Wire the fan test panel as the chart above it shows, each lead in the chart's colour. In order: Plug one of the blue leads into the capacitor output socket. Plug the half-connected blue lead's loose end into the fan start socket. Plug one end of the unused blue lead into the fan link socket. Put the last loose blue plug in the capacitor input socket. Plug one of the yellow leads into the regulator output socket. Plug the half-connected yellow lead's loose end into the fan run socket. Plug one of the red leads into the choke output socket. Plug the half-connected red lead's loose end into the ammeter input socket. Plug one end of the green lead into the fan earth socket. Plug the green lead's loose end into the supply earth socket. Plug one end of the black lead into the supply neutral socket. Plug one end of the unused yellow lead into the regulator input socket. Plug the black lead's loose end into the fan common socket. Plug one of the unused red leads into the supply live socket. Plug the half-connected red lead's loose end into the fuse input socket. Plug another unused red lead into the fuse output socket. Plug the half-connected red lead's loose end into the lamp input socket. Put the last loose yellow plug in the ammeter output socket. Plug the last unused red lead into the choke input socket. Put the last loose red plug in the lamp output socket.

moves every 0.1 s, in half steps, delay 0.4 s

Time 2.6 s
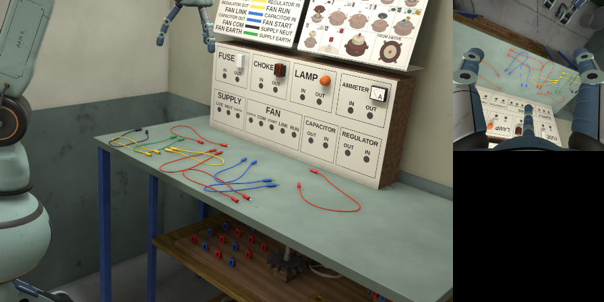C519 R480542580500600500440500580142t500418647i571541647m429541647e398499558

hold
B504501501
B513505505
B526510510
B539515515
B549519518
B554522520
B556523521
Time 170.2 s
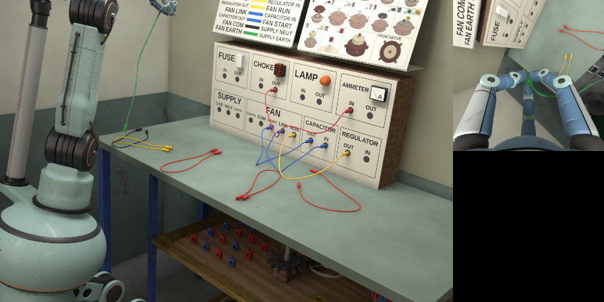C519 R454533696542582538439557445007t500488644i509505645m490506645e412529600

R529504533532502464500
R521508516529502467500i483496490
R513520500523502473500
R510534487516502479500
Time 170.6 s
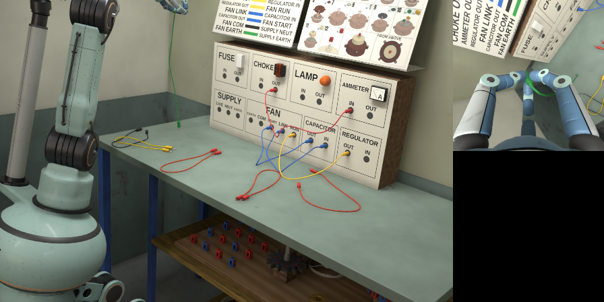C519 R463533713560559553456580460007t500488644i509505645m490506645e412529600

R507560475506500483500
R507584466495500487500
R510596456486500487500t500504498
R513604449481498484500
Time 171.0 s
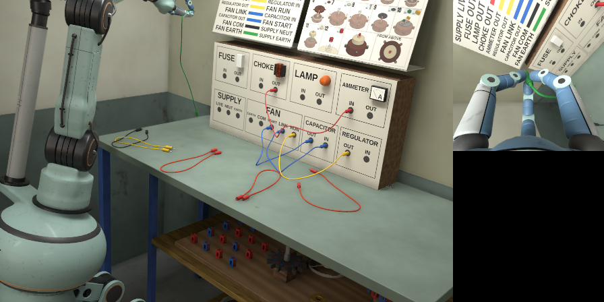C519 R468536715571534561474594478007t500488644i509505645m490506645e412529593

R516604441477498483500m518495490
R523604438475500482500
R531606439474500481500
R538604443471502482500
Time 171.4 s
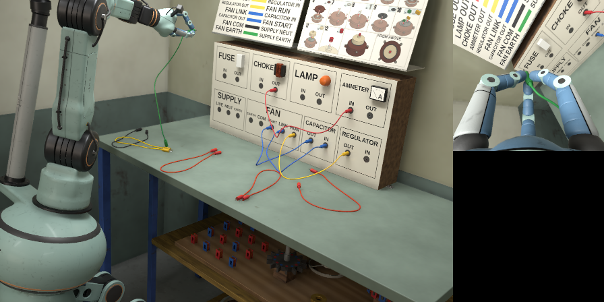C519 R470553707575528560486595473007t500488644i509505645m490506645e410529584

R546602453471502482500
R556604465473502483500
R567606485475504486500
R572602507479502488500
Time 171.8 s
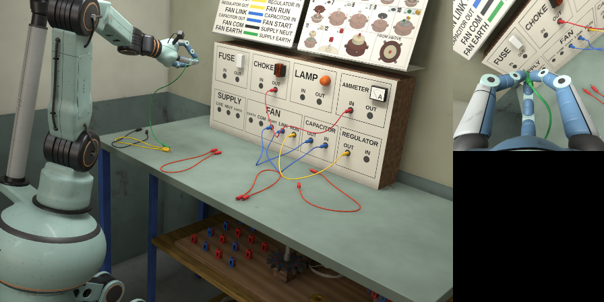C519 R475576694578528556499590456007t500488644i509505645m490506645e405529579

R574602530485500491500
R577602547488500492500
R574598559m518496490
R573594565
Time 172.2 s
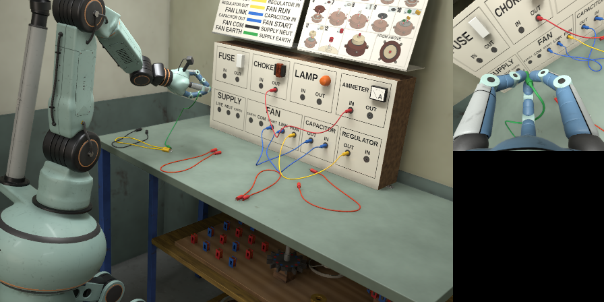C519 R488599688582529549508579440007t500488644i509505645m490506645e406528591

R570574568
R568552567500500500500
R558526560
R546508548
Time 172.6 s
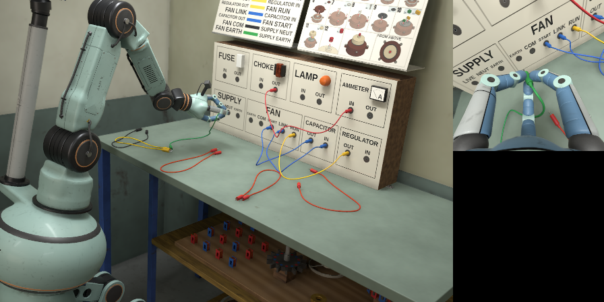C519 R505621698583529547512574434007t500488644i509505645m490506645e421534618

R528498531t500503499
R513498515
Rt500503498
Ri482497490m519495489
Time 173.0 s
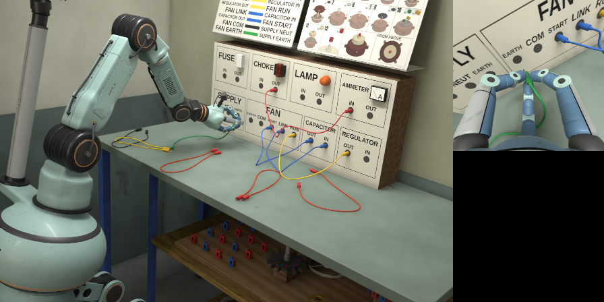C519 R518632711583529547511574434007t500488644i509505645m490506645e433546634

R499498502
hold
Rm518496490
Rt500503499
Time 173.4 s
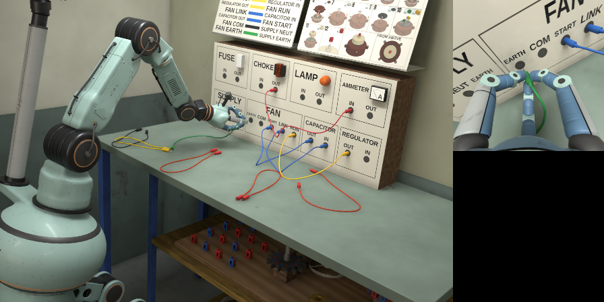C519 R521631714583529547511574434007t500487644i509505645m490506645e436548636

R505500504
R510500511
R514500513500498500500
R511500510
R506500507
R504502506
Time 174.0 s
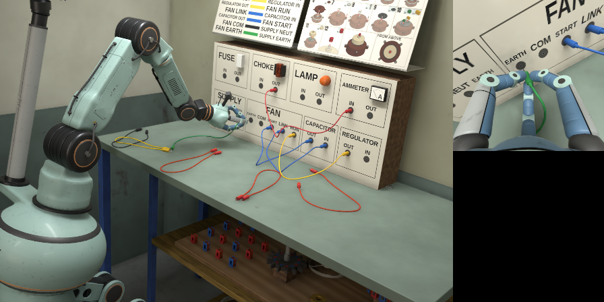C519 R521631714583529547512574434007t500487644i509505645m490506645e436548637

R505504504
R505502504
R506500505
R508500506
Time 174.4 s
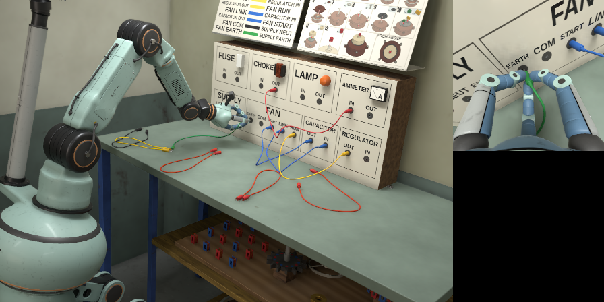C519 R524631717583529548512574434007t500487644i509505645m490506645e437550638

R506500505
Rm518496490
hold
hold
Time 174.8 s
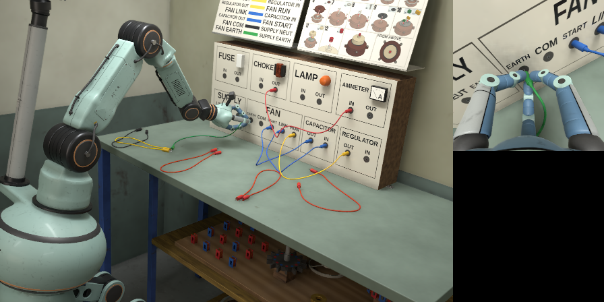C519 R524632718583529548512574434007t500488644i509505645m490506645e437551638

R509500509t500509495i475492483m527491481
R516500514t500514492i470488477m532487475
R519500516t500514492i470488476
R519500516i470487476
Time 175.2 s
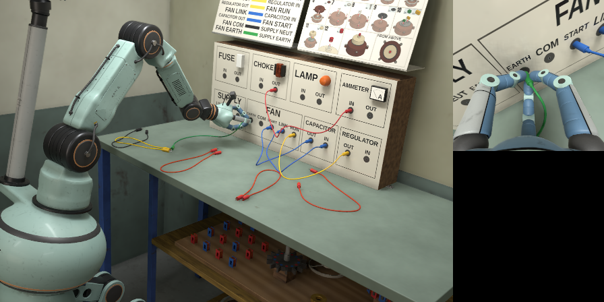C519 R525632718583529548512574434007t500488644i509506645m490506645e438551639

R516500512m529487477
R513502510t500512494m528483475
R501504503i476486480m519478481
R491508496
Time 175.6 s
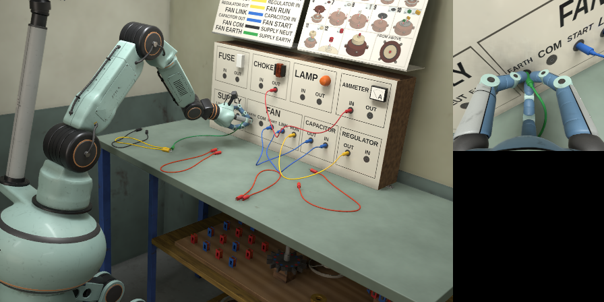C519 R527632720583529548512574434005t500490643i508507645m492507644e438552640

R489508495t500510496i478489483m512479486
R488506497t500512494m513479485
R490506498t500516490i477490482
Rt500518489i476490481m514480484
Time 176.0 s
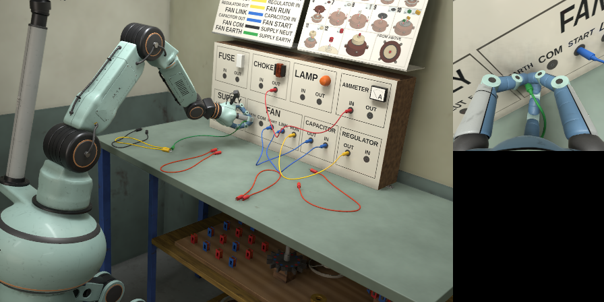C519 R528631720583528548513575435000t500493641i504501642m504512640e439552640

R491506500t500493503i504507504m490493506
Rm491493506
Rt500493503i510509503m484500505
R499502506t500495502i507508501m486501501
